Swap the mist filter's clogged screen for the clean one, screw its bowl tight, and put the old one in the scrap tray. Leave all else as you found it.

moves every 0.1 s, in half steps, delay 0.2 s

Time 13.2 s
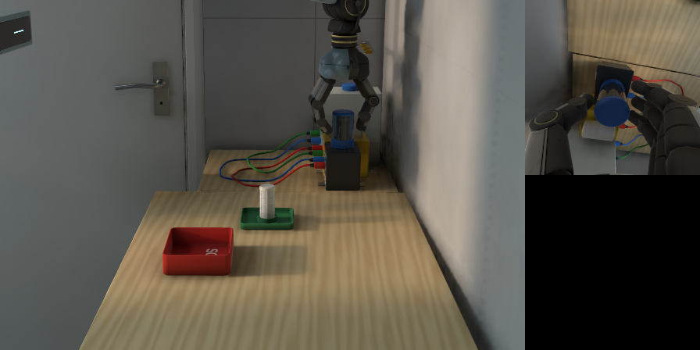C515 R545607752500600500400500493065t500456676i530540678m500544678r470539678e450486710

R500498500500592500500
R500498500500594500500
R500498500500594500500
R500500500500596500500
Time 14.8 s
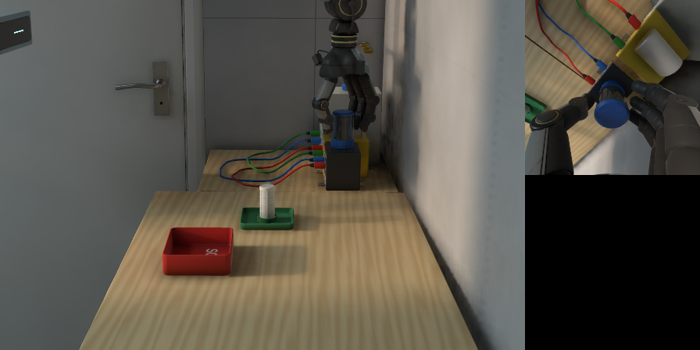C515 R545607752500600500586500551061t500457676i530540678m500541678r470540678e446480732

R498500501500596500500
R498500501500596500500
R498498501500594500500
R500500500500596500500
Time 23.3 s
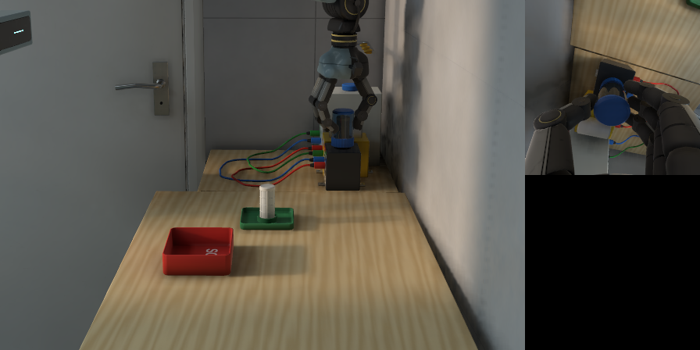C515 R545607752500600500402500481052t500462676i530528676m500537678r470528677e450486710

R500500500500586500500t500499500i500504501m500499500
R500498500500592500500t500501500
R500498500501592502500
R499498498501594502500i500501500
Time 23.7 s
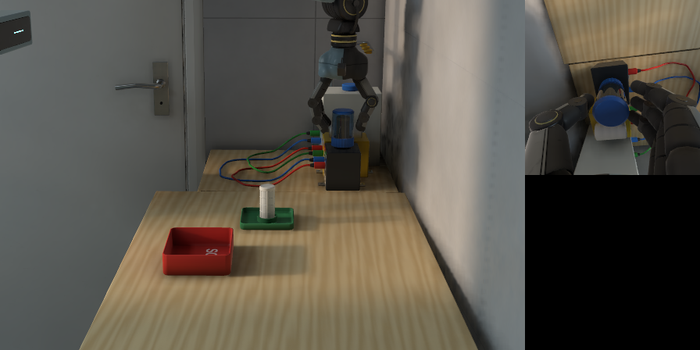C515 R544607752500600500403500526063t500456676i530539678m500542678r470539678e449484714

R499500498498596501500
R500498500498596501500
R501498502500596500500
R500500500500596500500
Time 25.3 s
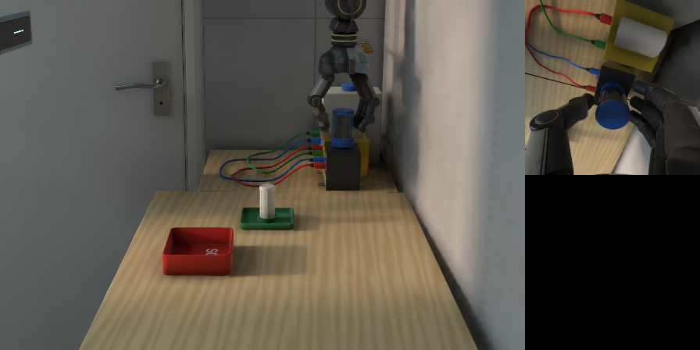C515 R545606752500600500599500513061t500457676i530541678m500541678r470540678e445480736

R500500500500596500500
R500500500500596500500
R500500500501596502500
R500500500501596502500
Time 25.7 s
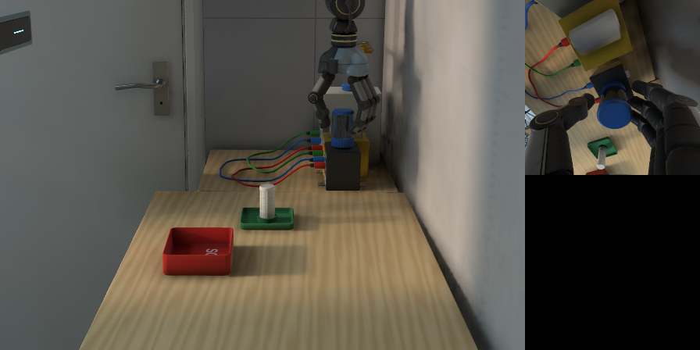C515 R545606752500600500585500447061t500457676i530541678m500541678r470540678e444480742

R500498500500596500500
R500500500500596500500
R498500501500596500500
R499502498498594501500
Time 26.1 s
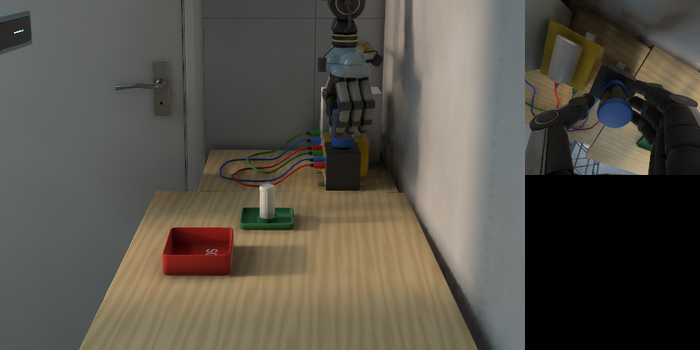C515 R545606752500600500531500405061t500457676i530541678m500541678r470540678e443482748

R500500500498594501500
R500500500500592500500
R500498500500592500500
R499500498500592500500
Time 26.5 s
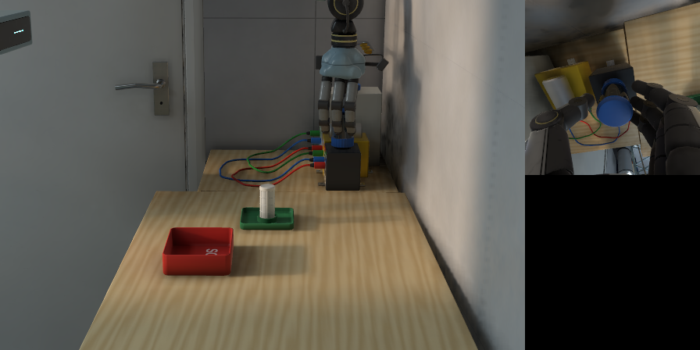C515 R545607752500600500464500407061t500457676i530541678m500541678r470540678e442484753

R500500500500594500500e493522536
R498502501501594502500e485540556
R500500500500590500500e485550562
R500500500500570500500
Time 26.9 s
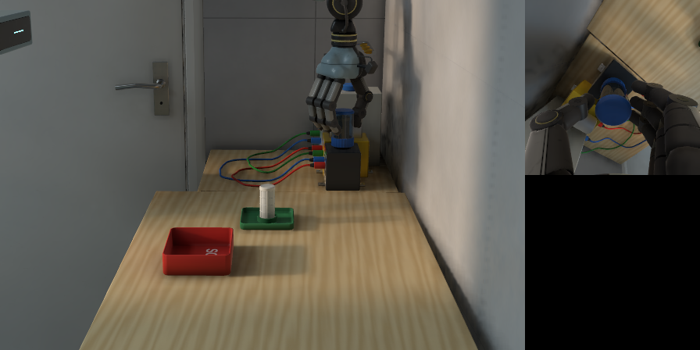C515 R545606752500600500414500449061t500457676i530541678m500541678r470540678e440487758

R501500497500546500500e496520518
R501500496500522500500
hold
hold
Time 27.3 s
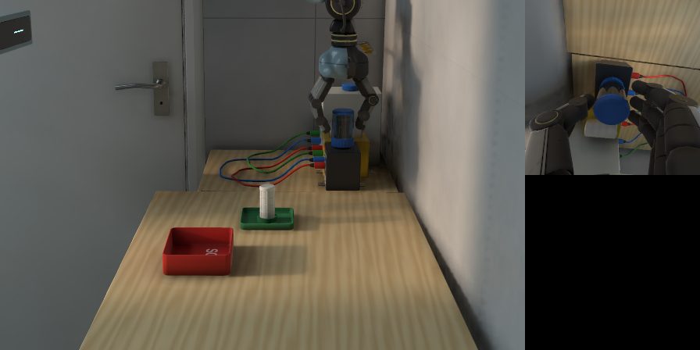C515 R545606752500600500400500498061t500457676i530541678m500541678r470540678e438494767

hold
R500498500500498500500t500502500i500498500m500497500r500498500
R500498500500496500500t500506500i500494500m500494500r500495500
R500500500500494500500t500509500i500491500m500491500r500492500
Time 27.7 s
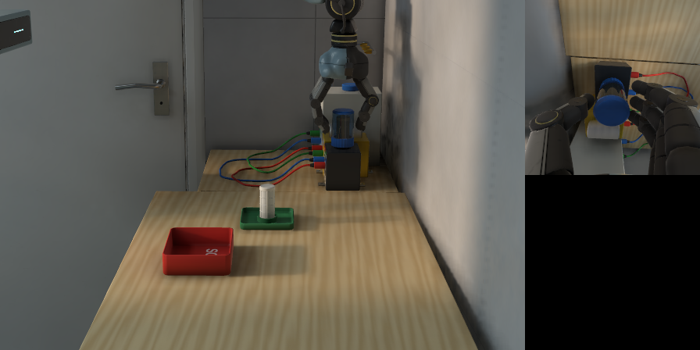C515 R545606752500600500400500501061t500457676i530541678m500541678r470540678e438494767

R499500498500494500500t500511500i500489500m500489500r500489500
R499500498500494500500t500508500i500494500m500498499r500494500
R498500501500492500500t500502499i500501500m500499499r500501500
R498500501500482500500t500505498i500501499m500497498r500502499
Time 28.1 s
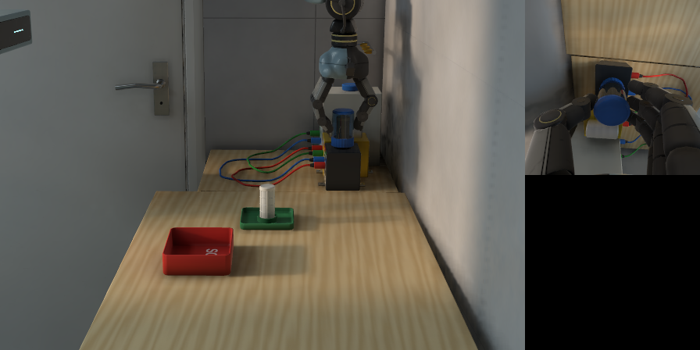C515 R545606752500600500400500498047t500463676i530532678m500533679r470532678e438494767

R497500499500466500500t500507497i500500499m500495499r500500499
R497500499500442500500e509472470
R497498499500420500500t500509498i500497500m500493499r500497500e513458451
R499496498500408500500r500498500e514454441
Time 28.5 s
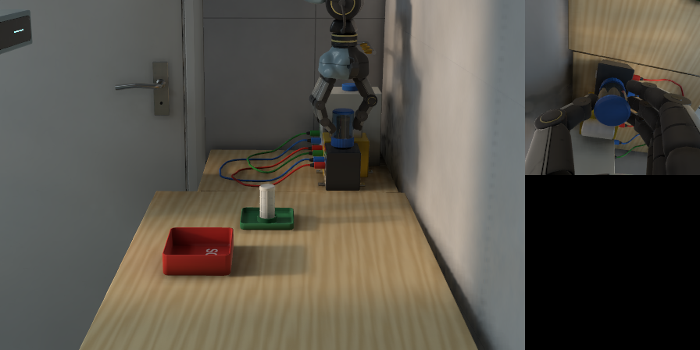C515 R545606752500600500401500484046t500464676i530531677m500534678r470531677e438493766

R500496500500406500500
R500498500500408500500r500499500
R500498500502408499500i500499500m500491499
R500498500502408499500m500490498r500499500
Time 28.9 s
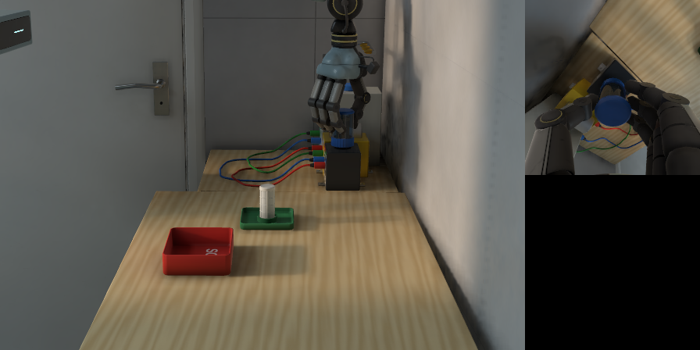C515 R545607752500600500428499430046t500466675i530528677m500534678r470529677e441486757

R500498500501406497500r500499500
R501498502501404497500
R503498501502404499500
R503498501500404500500i500499500m500488498
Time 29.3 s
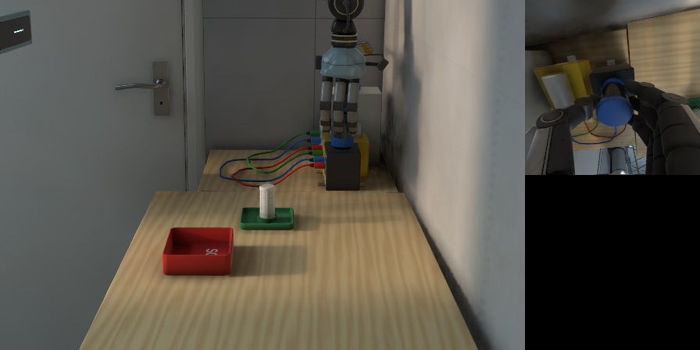C515 R544607752500600500486500401046t500467675i530528677m500535678r470528677e442483751

R503498503500404500500t500506499
R503498503502404499500r500499500
R504498505502404499500
R502498506502404499500
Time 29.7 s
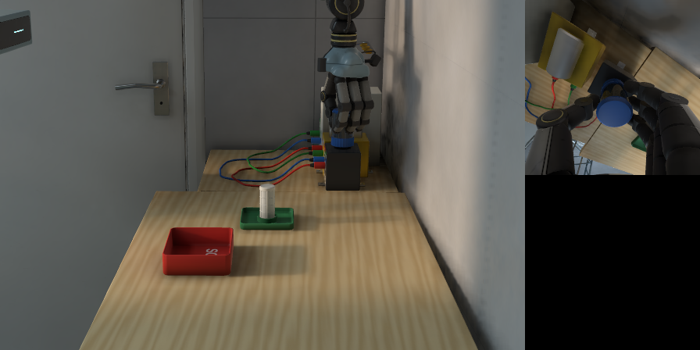C515 R544606751499600499553499415046t500467675i530527677m500536679r470528677e443481746

R502498506502404499500
R502498506502402499500
R502498506502402499500
R500500506500404500500
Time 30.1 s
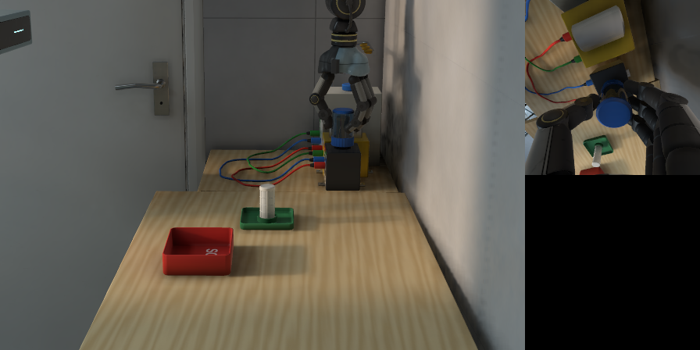C515 R544606751500600500595500467045t500467676i530527677m500535679r470527677e445480740

R500500506500404500500
R500500506502404499500
R498500507502404499500
R498500507500404500500
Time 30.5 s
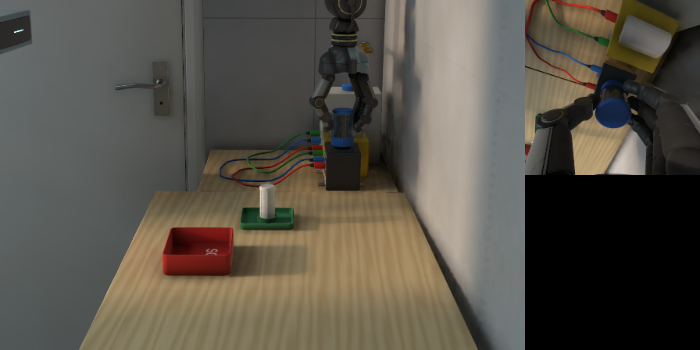C515 R545606751500600499593500536045t500466676i530527677m500535679r470527677e446480734

R498500507500402500500
R498500507500402500500
R498500507500404500500t500510498m500492498
R496502508501404502500
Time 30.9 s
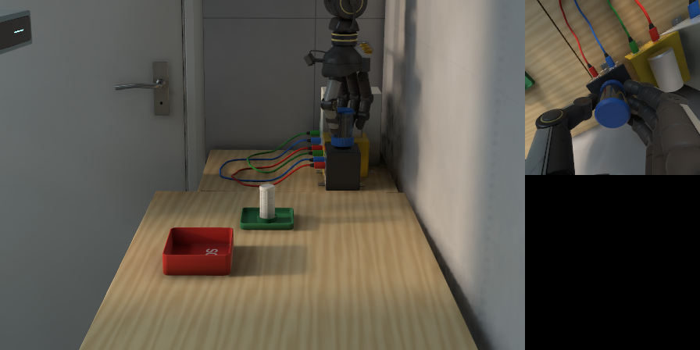C515 R545606751500600499549500587046t500465676i530527677m500533679r470527677e447480728

R496502508503404501500
R497502505503404501500
R496502506500404500500
R496502506500402500500
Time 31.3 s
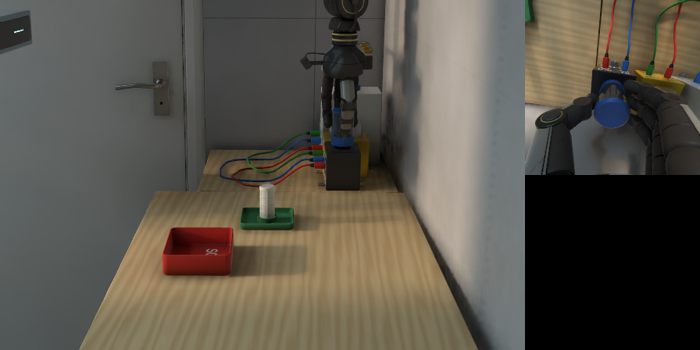C515 R545606751500600499482500598045t500464676i530527677m500533679r470527677e448481722

R496502508500404500500
R496502506503406501500
R496502506501406502500
R496502506501408502500
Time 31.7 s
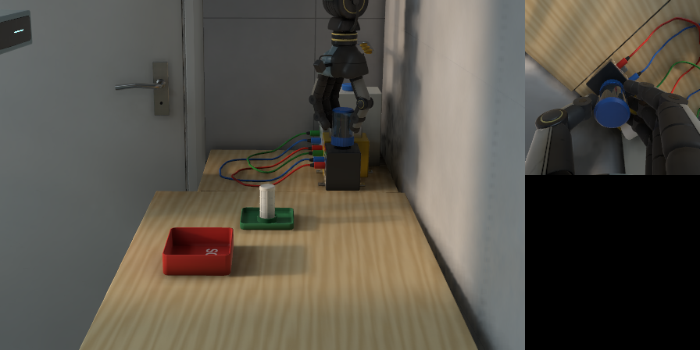C515 R545606752500600499424501565045t500464676i530527677m500533678r470527677e449483716

R496502506500408500500
R496502506502418499500e505518465
R497504503501440502500
R498504501501464502500m500490498
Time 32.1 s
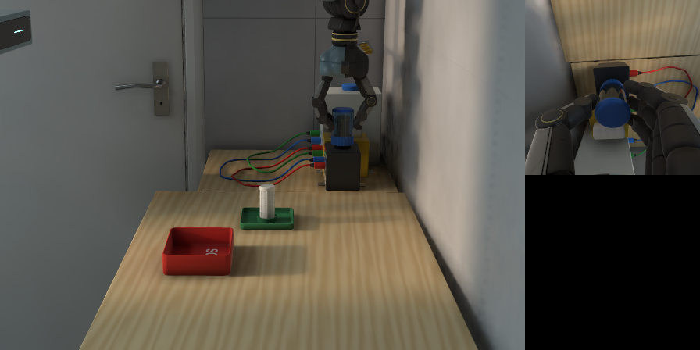C515 R545606752500600500400500504045t500465676i530527677m500534679r470527677e449485711

R497500503
R494496502
R497494499
R499494498
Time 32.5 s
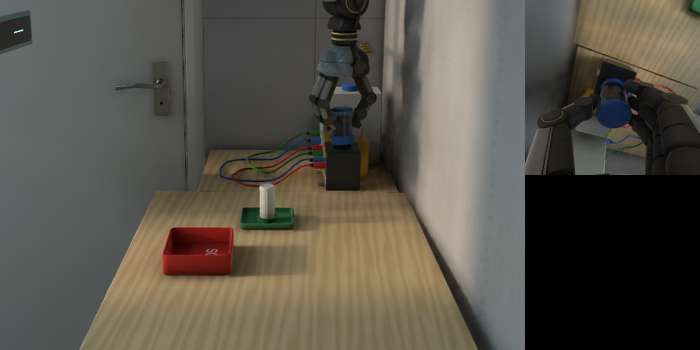C515 R545606753500600500404500473045t500466676i530527677m500535679r470527677e450487708

R500496500500500500500
hold
hold
R503486497
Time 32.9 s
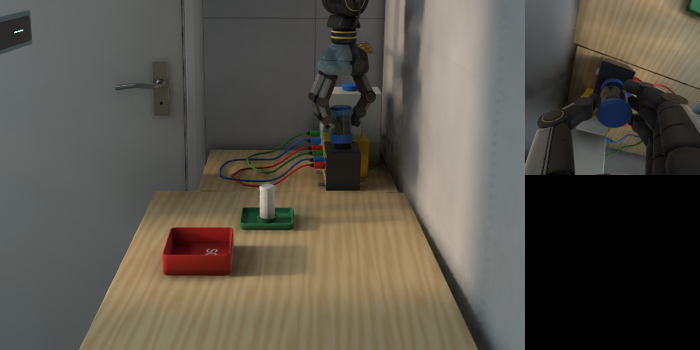C515 R544605753500600500404500474045t500467676i530527677m500535679r470527677e450486708

R504468494
R506442494
R502426493
R499414492500502500500
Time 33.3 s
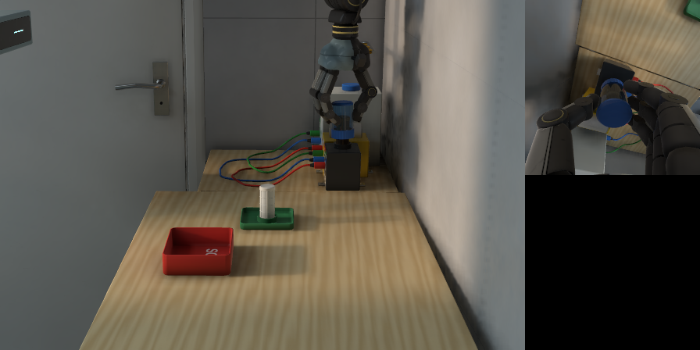C515 R545601752500600500404500474045t500467676i530527677m500535679r470527677e449485707

R492418484500508500500
R482456459501520502500
R472504435501532502500
R465534421501538502500e486476446
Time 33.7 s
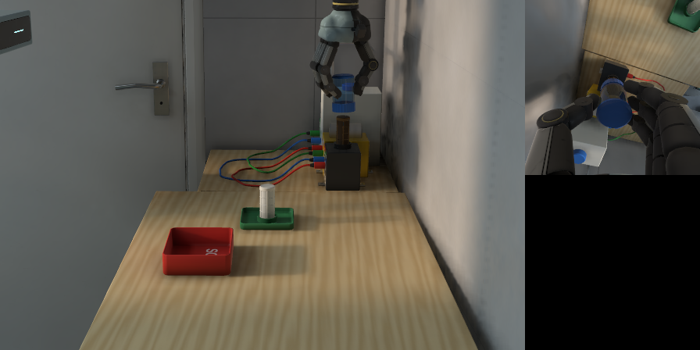C515 R545584749501600500403501477045t500467676i530527677m500535679r470527677e446475705

R465538421500538500500e484476446
R464538423500538500500
R464542423500538500500
R465546421501538502500
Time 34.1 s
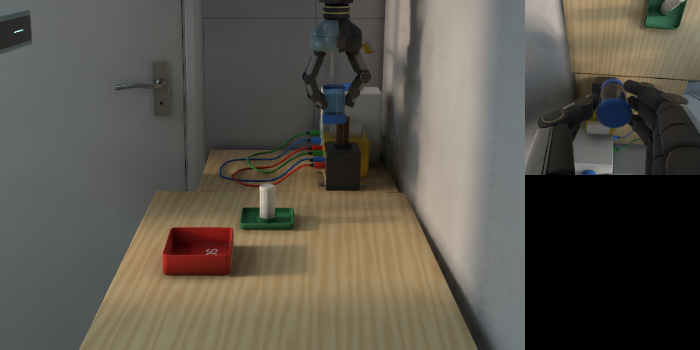C515 R538590734500600500400500504045t500467676i530527677m500535679r470527677e443469695

R466552423501538502500
R471570432498534501500
R476588447498526501500
R485602469500516500500
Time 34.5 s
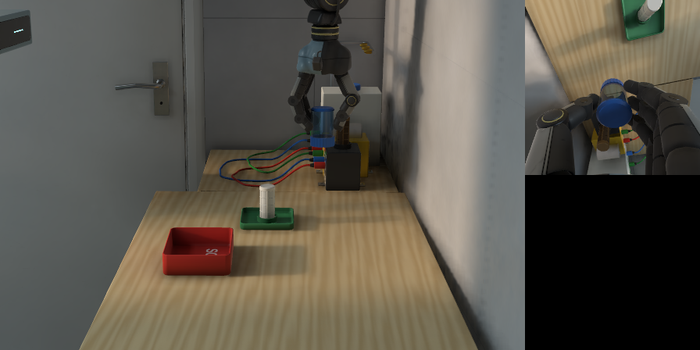C515 R531601718500600500405500531045t500467676i530527677m500535679r470527677e440466687

R493606485
R497594497
R500578500
R500552500
